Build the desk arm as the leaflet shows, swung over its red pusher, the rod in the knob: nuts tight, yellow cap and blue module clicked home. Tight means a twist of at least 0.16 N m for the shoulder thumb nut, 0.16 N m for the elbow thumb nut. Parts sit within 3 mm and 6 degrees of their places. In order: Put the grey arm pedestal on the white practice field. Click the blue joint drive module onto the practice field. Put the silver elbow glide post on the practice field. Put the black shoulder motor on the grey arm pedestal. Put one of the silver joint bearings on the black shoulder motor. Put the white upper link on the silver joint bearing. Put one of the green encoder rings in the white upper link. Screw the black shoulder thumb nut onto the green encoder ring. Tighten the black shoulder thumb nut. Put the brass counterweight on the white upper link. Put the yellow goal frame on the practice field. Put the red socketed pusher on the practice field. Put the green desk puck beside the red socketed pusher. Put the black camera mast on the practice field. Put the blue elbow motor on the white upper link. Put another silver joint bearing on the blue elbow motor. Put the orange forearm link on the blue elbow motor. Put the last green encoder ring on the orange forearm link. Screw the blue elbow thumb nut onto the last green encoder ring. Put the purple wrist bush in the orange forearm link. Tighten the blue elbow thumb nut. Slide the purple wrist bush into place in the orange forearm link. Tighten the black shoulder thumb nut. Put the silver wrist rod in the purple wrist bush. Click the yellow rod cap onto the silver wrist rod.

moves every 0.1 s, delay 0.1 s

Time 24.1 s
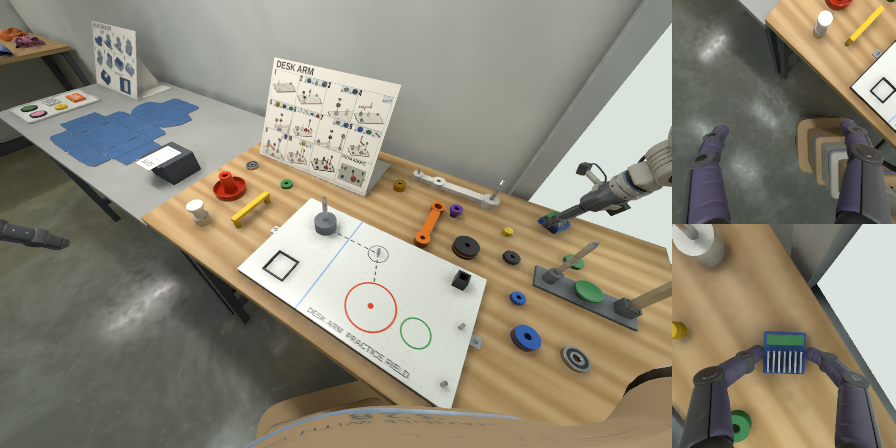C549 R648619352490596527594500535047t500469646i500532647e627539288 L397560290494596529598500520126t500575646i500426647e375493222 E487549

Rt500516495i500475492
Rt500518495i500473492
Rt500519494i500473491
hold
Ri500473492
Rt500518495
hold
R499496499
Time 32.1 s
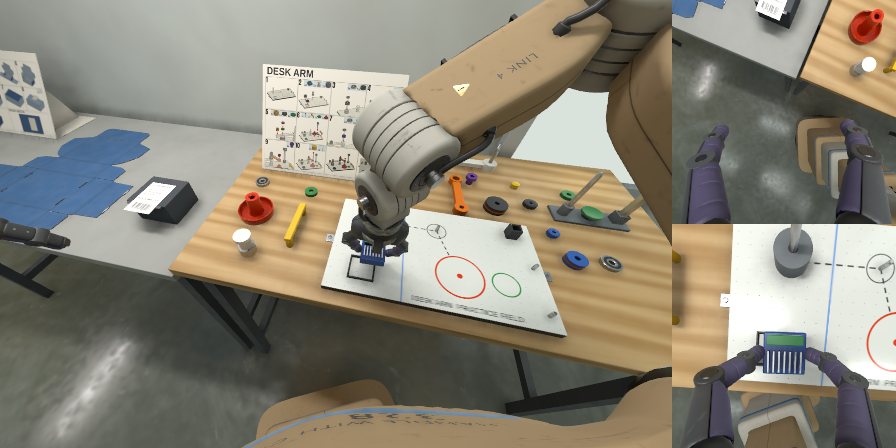C549 R522603320505596529598500481044t500470646i500531646e564507309 L398560290494596529598500520126t500575646i500426647e379493221 E487549

B504519487
hold
hold
hold
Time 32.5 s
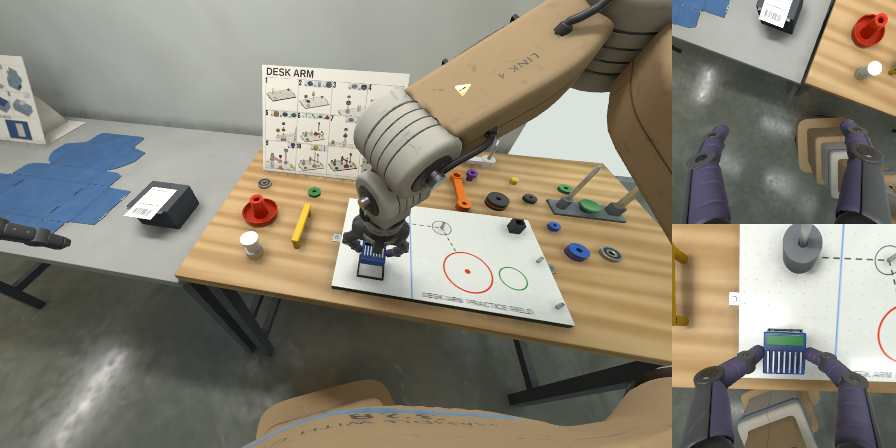C549 R523603320505596529598500481044t500470646i500531646e563507308 L398560289494596529598500520126t500575646i500426647e377493222 E487549

hold
hold
hold
hold
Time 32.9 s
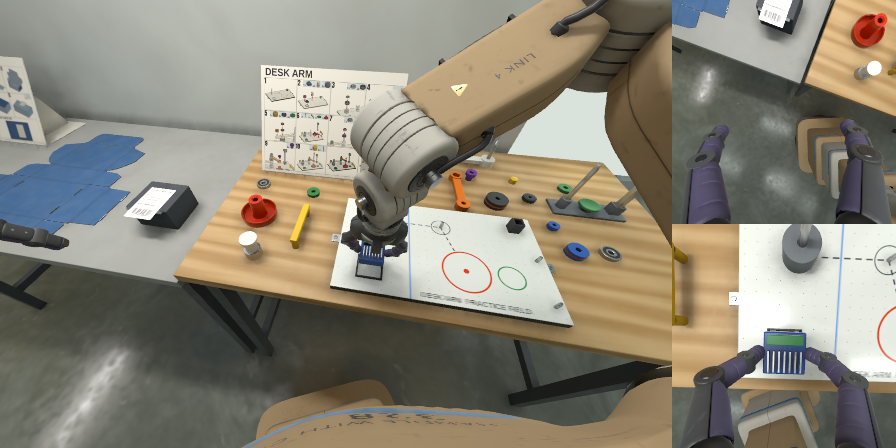C549 R522603320506596529598500481044t500470646i500531646e561507308 L397560289494596529598500520126t500575646i500426647e376493222 E487549

hold
R501505499
R500511498
R500514498
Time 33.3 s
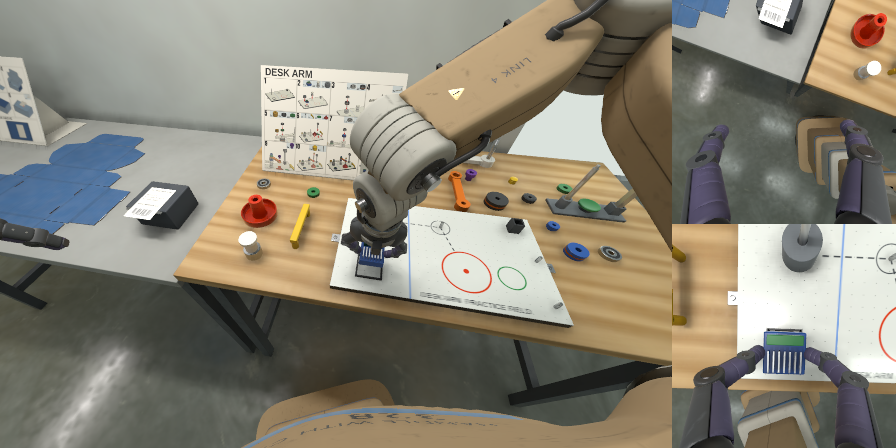C549 R522605319505596529598500481044t500470646i500531646e561508308 L398560289494596529598500520126t500575646i500426647e375493222 E487549

R501513499
R501508499500499500500
hold
hold
